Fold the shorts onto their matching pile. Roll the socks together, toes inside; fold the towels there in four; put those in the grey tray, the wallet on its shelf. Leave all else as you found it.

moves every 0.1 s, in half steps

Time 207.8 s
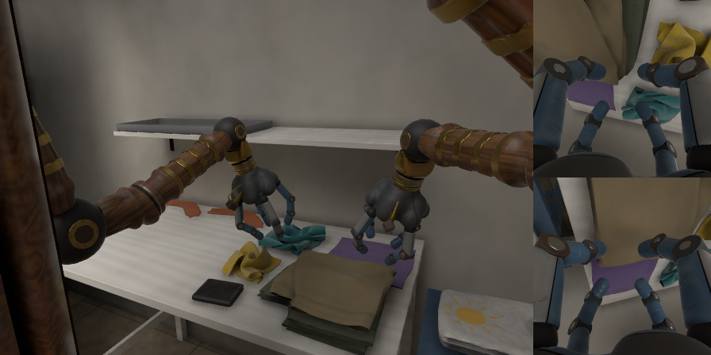C515 R566592441487593535473462589064t500458679i542500679m500541679r458500679e586517314 L502593475535593514411537473064t500542679i542499679m500458679r458500679e418555385

R491494469499502498500 L442500496504498503500
R491494466499500498500 L442500496504498503500
R492494468501500497500 L443500498504500503500
R492494468 L442498501504500503500
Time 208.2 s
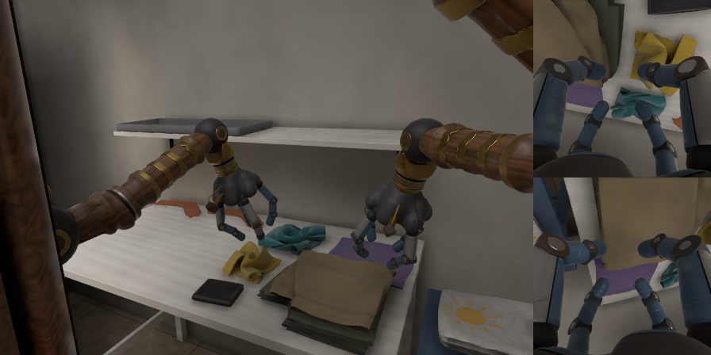C515 R565591434488593536473462589064t500458679i542500679m500542679r458500679e585517307 L489593475533593517411536473064t500542679i542499679m500458679r458500679e407557384

R492496468499500498500 L442498501504500503500
R494496471 L443500503504500503500
R494496471499500498500 L444500505504498503500
R494496471 L444500505504498503500
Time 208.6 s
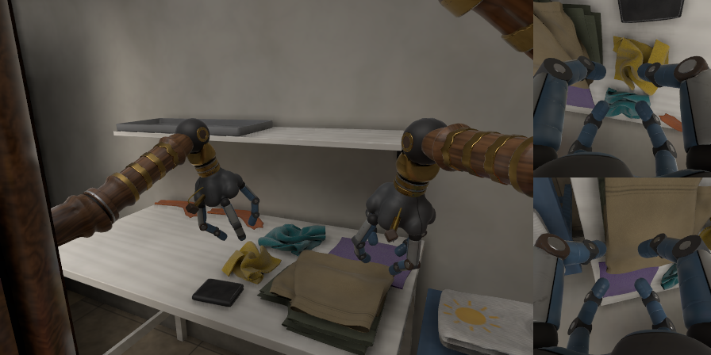C515 R564591428490593536472463589064t500458679i542500679m500542679r458500679e584517300 L477593476531593520410535474064t500542679i542499679m500458679r458500679e397558382

R496498471501500497500 L444500505504500503500
R497498472 L443498507505500502500
R498496474 L444498509505498502500
R496496475499500498500 L444500509504498503500e465498498
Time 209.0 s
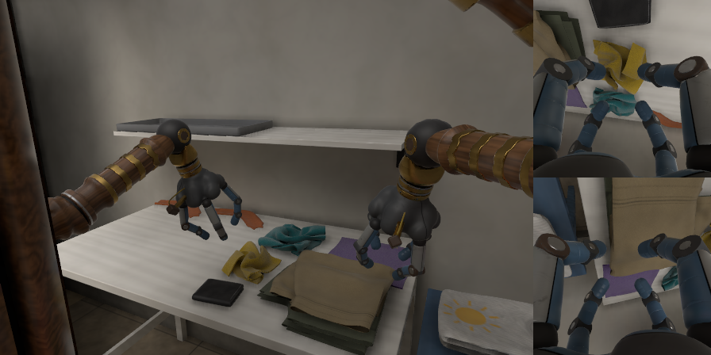C515 R564590422491593536472463588064t500458679i542500679m500542679r458500679e583517294 L465593478529593523410535474064t500542679i542499679m500458679r458500679e388558380

R498498479 L451500510504500503500e470498500
R500498482 L458500511e477498499
R499498485 L466500509
R497498490 L478500505501500502500
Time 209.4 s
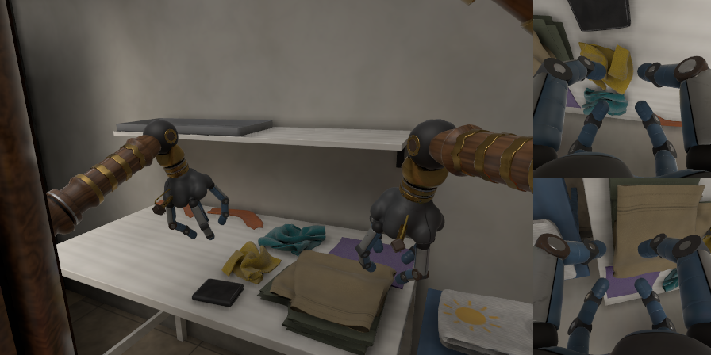C515 R564590418491593536472463588064t500458679i542500679m500541679r458500679e582516290 L457593480528593525409534475064t500542679i542499679m500458679r458500679e382558380

R497498495501502497500 L488500502
hold
R497498499500500500500 L497498499
hold
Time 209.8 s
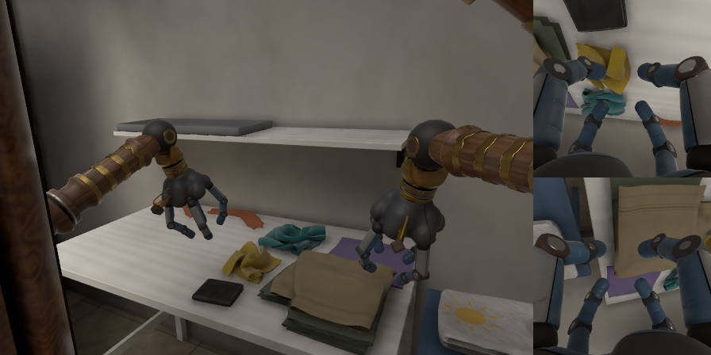C515 R564590418492593537472463589064t500458679i542500679m500542679r458500679e582516289 L456593480527593525409533475064t500542679i542499679m500458679r458500679e381558380

hold
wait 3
L497500499502500499500
L496500500
hold
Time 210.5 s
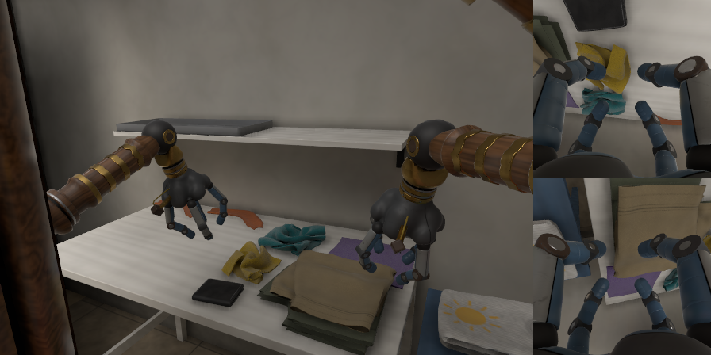C515 R564590418492593536472463589064t500458679i542500679m500542679r458500679e582516289 L456593480527593526409534475064t500542679i542499679m500458679r458500679e381558379

Le509502495
L496500500502498499500
L496500500
Le511500494
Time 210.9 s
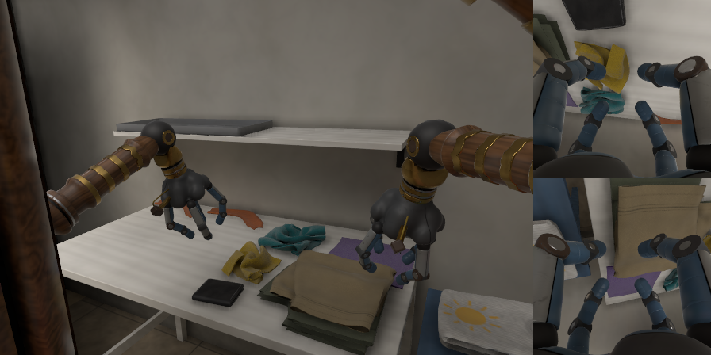C515 R564590418492593536472463589064t500458679i542500679m500541679r458500679e582516289 L456593481527592527410534475064t500542679i542499679m500458679r458500679e381558379

L496500500502500499500
L496500502e511502494
L496500502503500501500e512502494
Le511502494
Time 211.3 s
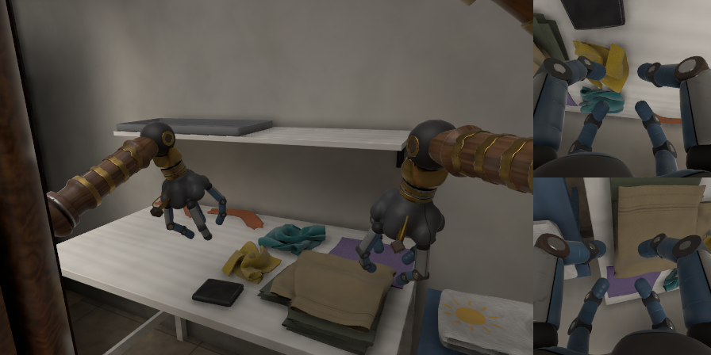C515 R564590418492593536472463589064t500458679i542500679m500542679r458500679e582516289 L455593481527592528410534475064t500542679i542499679m500458679r458500679e382558377

L497500504502500499500
L497500504504500498500e510500493
L497498504504500500500e511500492
L496498505e511502494
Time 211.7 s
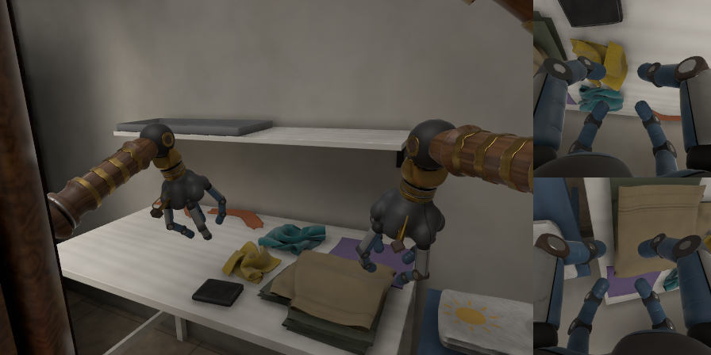C515 R564590418492593536472463589064t500458679i542500679m500542679r458500679e582516289 L455593482528591530410535476064t500542679i542499679m500458679r458500679e384558375

L497498504504500498500e511502494
L497496506504498498500e510500493
L497496506504498500500e511500494
L498496505504500500500e512500496
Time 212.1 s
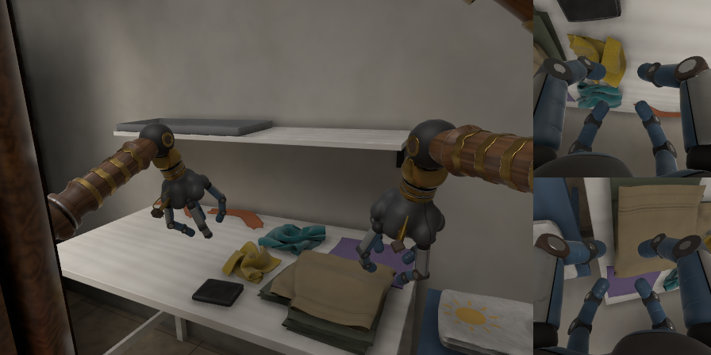C515 R564590418492593536472463589064t500458679i542500679m500542679r458500679e582516289 L455593484528590533410536476064t500542679i542499679m500458679r458500679e386558374

L498496505504500500500e512502496
L497494508504500500500e512500496
L497494508504498500500e510500497
L497494508504498500500e510500497
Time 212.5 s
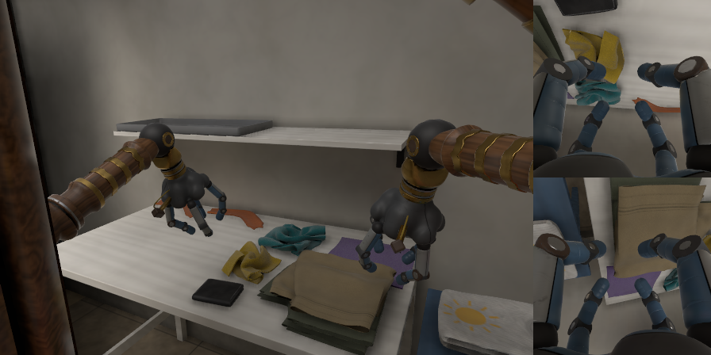C515 R564590418492593536472463589064t500458679i542500679m500542679r458500679e582516289 L455592485528589535410537477064t500542679i542499679m500458679r458500679e388558373

L498494510504500500500e512502498
L497492511505500497500e511500499
L497490511506500499500e510500497
L498490510506500499500e511500499
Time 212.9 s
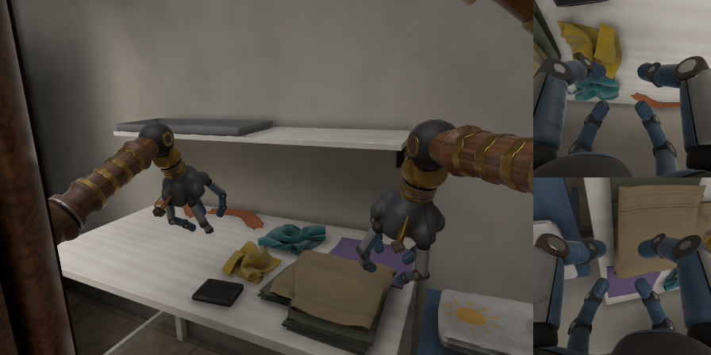C515 R564590418492593536472463589064t500458679i542500679m500542679r458500679e582516289 L455590488528588539410538478064t500542679i542499679m500458679r458500679e390558372

L497492511504498500500e512500501
L497492511504498500500e511500503
L498490513504500500500e510500502
L498490513506500499500e510500502
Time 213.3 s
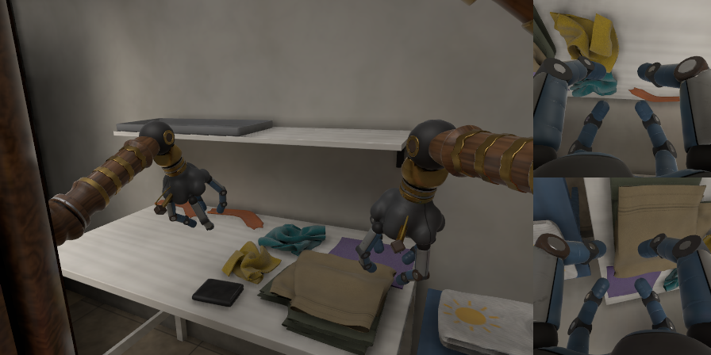C515 R564590418492593536472463589064t500458679i542500679m500542679r458500679e582516289 L455588491528586542410539479064t500542679i542499679m500458679r458500679e392558372

L495490512506498499500e508500503
L497490511504498500500e508500503
R497498499 L497490511504500500500e509500504
L495492512504500500500e506500503
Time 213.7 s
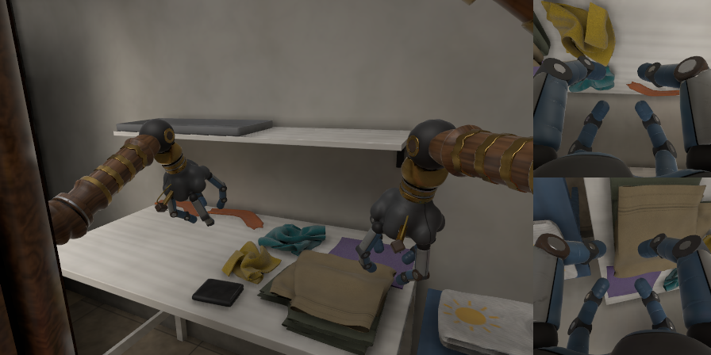C515 R564590418492593536472463589064t500458679i542500679m500542679r458500679e582516289 L455586494527585546411540480064t500542679i542499679m500458679r458500679e394558372

L496492509504500500500e506500503
L496490509504500500500e506500503
L496490509504498500500e506500503
L496492509e505500504
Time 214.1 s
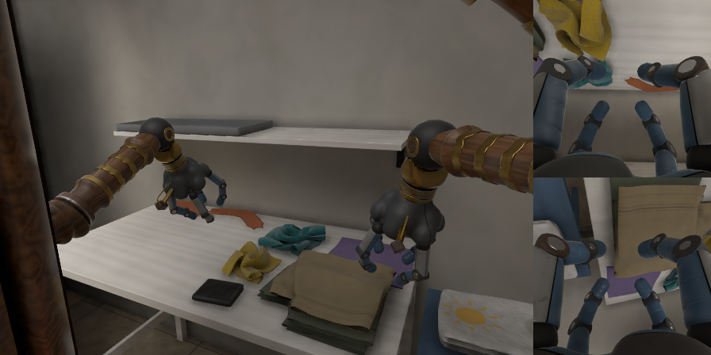C515 R564590418492593536472463589064t500458679i542500679m500542679r458500679e582516289 L455584496527583548411540481064t500542679i542499679m500458679r458500679e395559372

L495494507503500501500e505500504
L496494505503500501500
L496496505
L497496504502500499500
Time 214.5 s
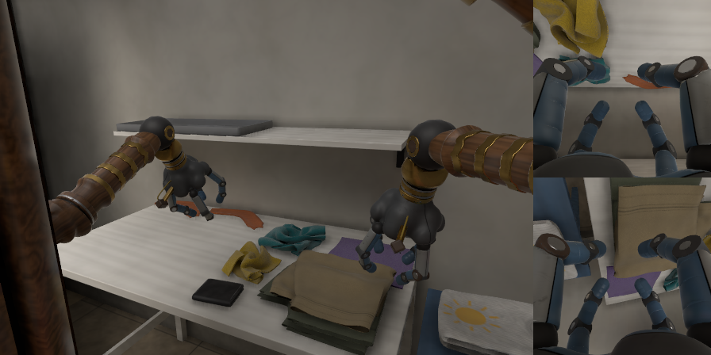C515 R564590418492593536472463589064t500458679i542500679m500542679r458500679e582516289 L454583498526583550410540481064t500542679i542499679m500458679r458500679e396558372

L496496502
L496496502502500499500
hold
hold
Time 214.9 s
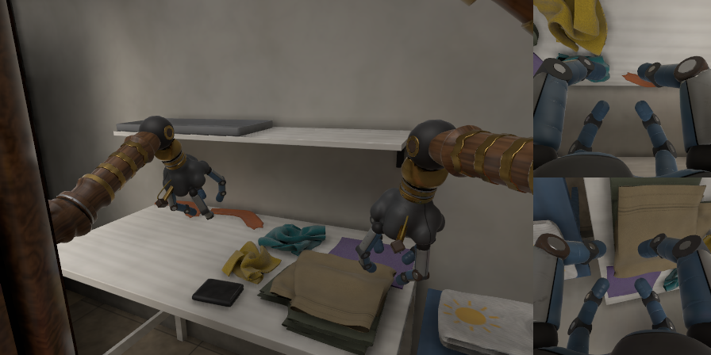C515 R564590418492593536472463589064t500458679i542500679m500542679r458500679e582516289 L454583499527582551411541482064t500542679i542499679m500458679r458500679e396558372

R489496510501500497500
R479494520503500494500
R469492532505502488500
R462488540506504486500
